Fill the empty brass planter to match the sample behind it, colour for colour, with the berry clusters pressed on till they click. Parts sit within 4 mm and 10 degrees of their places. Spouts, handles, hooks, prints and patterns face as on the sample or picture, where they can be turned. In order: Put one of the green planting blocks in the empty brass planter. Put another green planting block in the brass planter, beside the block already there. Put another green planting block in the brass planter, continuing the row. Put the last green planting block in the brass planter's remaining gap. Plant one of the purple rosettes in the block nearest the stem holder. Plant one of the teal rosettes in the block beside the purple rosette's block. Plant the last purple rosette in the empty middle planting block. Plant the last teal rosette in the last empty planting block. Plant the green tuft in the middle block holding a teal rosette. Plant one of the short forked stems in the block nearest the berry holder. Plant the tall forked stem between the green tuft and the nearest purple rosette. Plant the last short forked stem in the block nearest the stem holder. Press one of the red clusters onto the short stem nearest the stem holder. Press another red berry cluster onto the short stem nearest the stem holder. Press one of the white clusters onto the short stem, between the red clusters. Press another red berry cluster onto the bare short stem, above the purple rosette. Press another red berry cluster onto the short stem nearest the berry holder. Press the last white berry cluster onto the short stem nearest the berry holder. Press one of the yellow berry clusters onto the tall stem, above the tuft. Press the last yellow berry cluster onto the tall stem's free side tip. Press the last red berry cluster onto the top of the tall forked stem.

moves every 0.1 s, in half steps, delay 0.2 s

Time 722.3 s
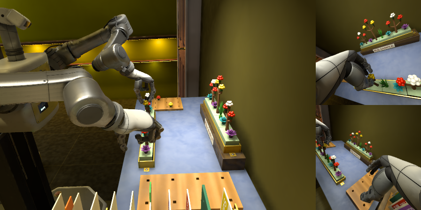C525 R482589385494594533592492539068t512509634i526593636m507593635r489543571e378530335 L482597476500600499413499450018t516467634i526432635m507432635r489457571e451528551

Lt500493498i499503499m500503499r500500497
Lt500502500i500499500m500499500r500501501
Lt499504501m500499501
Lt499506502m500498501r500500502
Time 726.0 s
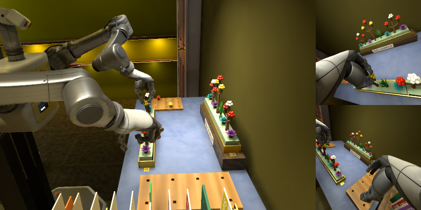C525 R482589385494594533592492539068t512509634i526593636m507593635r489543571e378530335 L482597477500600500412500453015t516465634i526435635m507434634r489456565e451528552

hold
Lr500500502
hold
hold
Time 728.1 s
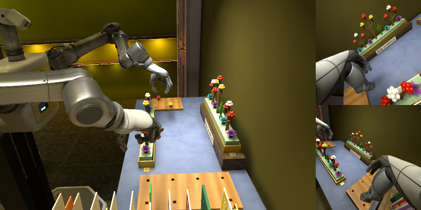C525 R481589385494594533592492539068t512509634i526593636m507593635r489543571e378530335 L501609526500600500401500511036t514475634i526423635m507423635r489457571e429543605

L530564584498530498500e470528534
L530562584498530500500
L530560582500528500500
L526550572500526498500
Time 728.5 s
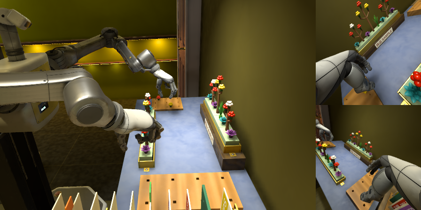C525 R482589385494594533592492539068t512509634i526593636m507593635r489543571e378530335 L508623544499600500406499533036t514475634i526423635m507423635r489457571e423549613

L520540558500520498500
L514526540500514498500
L506514522
L502506510500502500500
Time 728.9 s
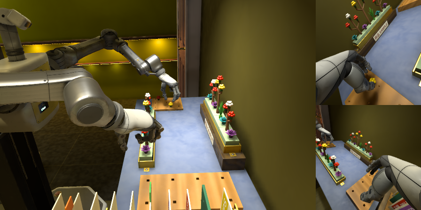C525 R482589385494594533592492539068t512509634i526593636m507593635r489543571e378530335 L513632557500600500412500547036t514475634i526423635m507423635r489457571e421551615

L498502504
L498500500
hold
hold
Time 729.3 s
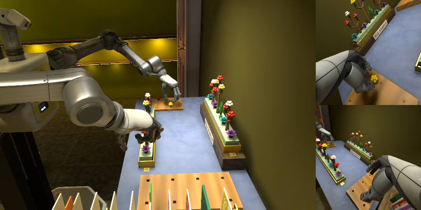C525 R482589385494594533592492539068t512509634i526593636m507593635r489543571e378530335 L514633558500600500412500548036t514475634i526423635m507423635r489457571e421551615

hold
hold
L498498498
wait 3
L496508500500502500500
L496518498
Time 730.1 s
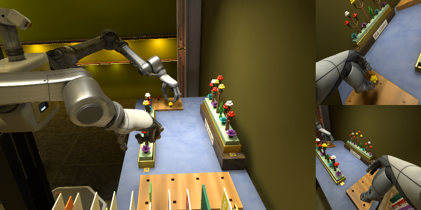C525 R482589385494594533592492539068t512509634i526593636m507593635r489543571e378530335 L514633558500600500412500548036t514475634i526423635m507423635r489457571e421551615

L498528498500502498500
L498530500e514516492
L498524500
L498514500
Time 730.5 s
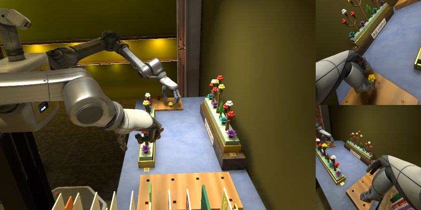C525 R482589385494594533592492539068t512509634i526593636m507593635r489543571e378530335 L513639557500600500413500549036t514475634i526423635m507423635r489457571e422554614

hold
hold
hold
Lt501495500i500503500m500504500
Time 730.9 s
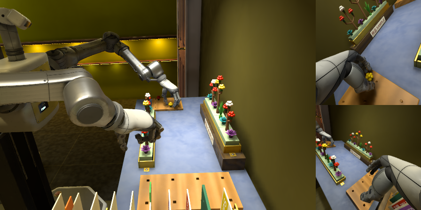C525 R482589385494594533592492539068t512509634i526593636m507593635r489543571e378530335 L513641557501600500413501549036t514475634i526423635m507423635r489457571e423555614

Lt501494500i500504500m500505500
Lt501494500i500504500m500505500
Lt501495500i500504500m500506500
Lt501496500i500504500m500505500
Lt500500499i500504501m500501500
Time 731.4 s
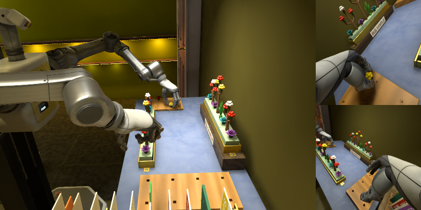C525 R482589385494594533592492539068t512509634i526593636m507593635r489543571e378530335 L513641557501600500413501549024t515469635i526428635m507429636r489457571e423555614

Li500504500
Li500506500
Lt500501500i500507499
Lt500497500i500501499m500503499
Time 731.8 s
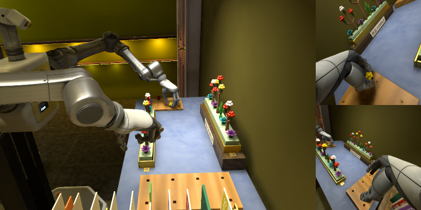C525 R482589385494594533592492539068t512509634i526593636m507593635r489543571e378530335 L513641557501600500413501549023t515470634i526433636m507430636r489457571e423555614

Lt501494499i499500499m500504499r500500498
Lt501492499i499501500r500500497
Lt501495499r500500497
Li500503499r500500497
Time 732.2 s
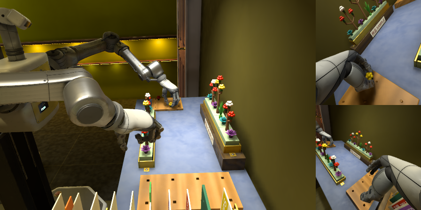C525 R482589385494594533592492539068t512509634i526593636m507593635r489543571e378530335 L513641557501600500413501549021t515469634i526433636m507431636r489457569e423555614

Lt500496499r500499498
Lr500499498
hold
hold
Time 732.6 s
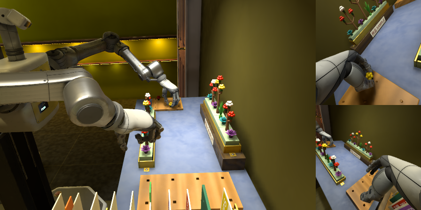C525 R482589385494594533592492539068t512509634i526593636m507593635r489543571e378530335 L513641557501600500413501549021t515469634i526434635m507431636r489456566e423555614

L498494500
L496486498
L494476496500498500500
L488464482502490500500
L478454460502480500500
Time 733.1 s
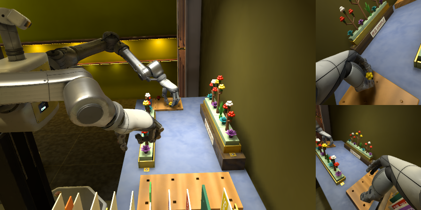C525 R482589385494594533592492539068t512509634i526593636m507593635r489543571e378530335 L513639557501600500413501549021t515469634i526434635m507432636r489456565e422554615

L468442440500472500500
L462434428500466500500t501495499i499502500
L460428424500462500500t501494499
L460428422500462500500m499503499r500499499e530472468
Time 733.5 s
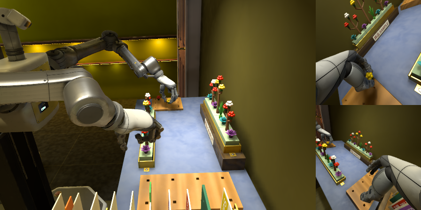C525 R482589385494594533592492539068t512509634i526593636m507593635r489543571e378530335 L509629548501600500406500535021t515469634i526434635m507432636r489456565e422552615

L460428422500462502500e538464458
L460428422500462502500e544462448
L460428422500462502500e548460440
L458432422502462500500e552456426
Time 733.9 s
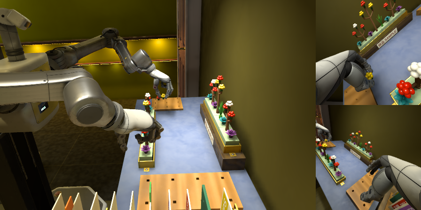C525 R482589385494594533592492539068t512509634i526593636m507593635r489543571e378530335 L501616533501600500401501511020t515469634i526434636m506431636r489455565e426547610

L458434420502462502500e552452418
L456438416502462502500e550450408
L456444414502464502500e548452400
L456456416502464502500e544456396
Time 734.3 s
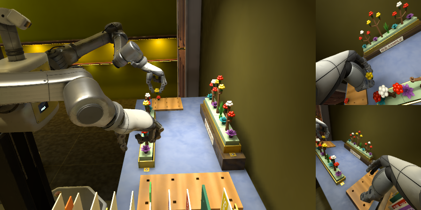C525 R482589385494594533592492539068t512509634i526593636m507593635r489543571e378530335 L492600515501600500402501479020t515469634i526434636m506432636r489455564e438536591

L460474426500468502500e536468402
L466498440500476502500
L476512460500484502500
L488516482500492502500
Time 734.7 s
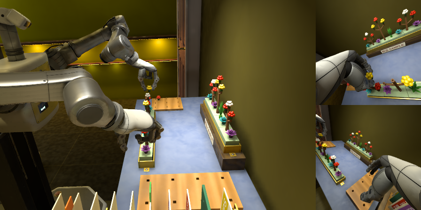C525 R482589384494594533592492539068t512509634i526593636m507593635r489543571e378530335 L485592500501600501409501458020t515469634i526434636m506432636r489455564e444529576

L496514496500496500500
Lt500496499
L496502502t500496499
L496500500t500496499r500501500
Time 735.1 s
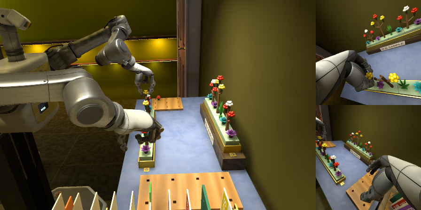C525 R482589385494594533592492539068t512509634i526593636m507593635r489543571e378530335 L482595494500600501413500451020t515469634i526434636m506432636r489455564e448530569

Lt500495499m501502499r500501501
Lt500495499i500502499
Lt500495499m500502499
Lt499495499
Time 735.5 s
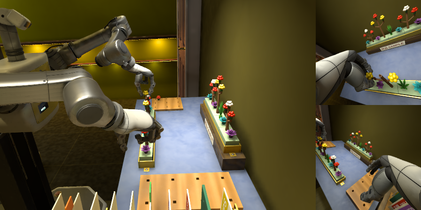C525 R482589384494594533592492539068t512509634i526593636m507593635r489543571e378530335 L482596494500600501413501451021t515469634i526434636m507432636r489455565e448530568

L498498504t499495499
Lt499495499
L498498504t499495499
Lt499495499
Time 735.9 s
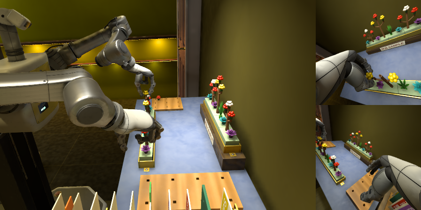C525 R482589384494594533592492539068t512509634i526593636m507593635r489543571e378530335 L482596494500600501413500451021t515469634i526434635m507432635r489456565e448530568

Lt499495499
Lt499495499
Lt499495499
L498500502t499495499
L498502502t499495499
L500504502t499495499
L500504500t499495499
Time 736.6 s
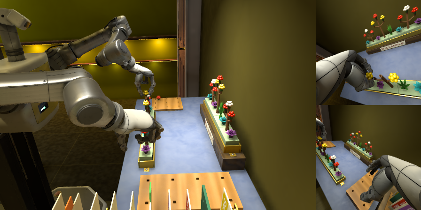C525 R482589385494594533592492539068t512509634i526593636m507593635r489543571e378530335 L482596494500600501413500451021t515469634i526434635m507432635r489456565e448530569

L500506502t499495499
L500508502t499495499
L498508504t499495499
L498506504t499495499
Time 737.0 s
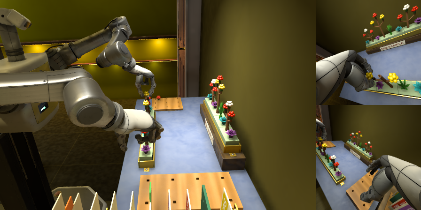C525 R482589384494594533592492539068t512509634i526593636m507593635r489543571e378530335 L483598494500600501413500451021t515469634i526434635m507432635r489456565e448531568

Lt499495499
L498500502t499495499
Lt499495499
Lt499495499
Lt499493498i499503499m500503499
L496502506t500486496i499506498m500506498
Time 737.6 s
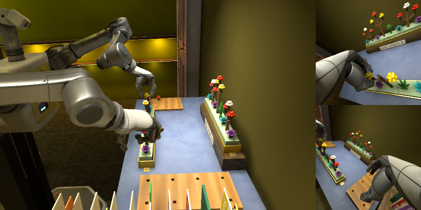C525 R482589384494594533592492539068t512509634i526593636m507593635r489543571e378530335 L483599494500600501413500451021t515469634i526434635m507432635r489456565e448532568

L496506508t500487497r500500499
L496504506t500497499i500502499m500502499r500500499
Lt500502500i500499500m500499500r500500501
Lr500500501
